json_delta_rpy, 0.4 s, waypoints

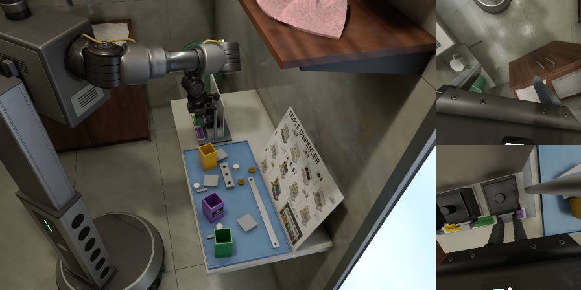R 476 -307 917, 10 -12 -99, -75 -66 0, 19. L 540 330 1261, 0 0 -100, 0 100 0, 110. Camera -493 -888 1941, 62 32 -72, 47 -88 1

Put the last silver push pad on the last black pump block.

{"right": {"position": {"x": -4.1, "y": 1.4, "z": 22.3}, "grip": 0.31}, "left": {"position": {"x": 0.1, "y": -0.5, "z": 0.1}}}
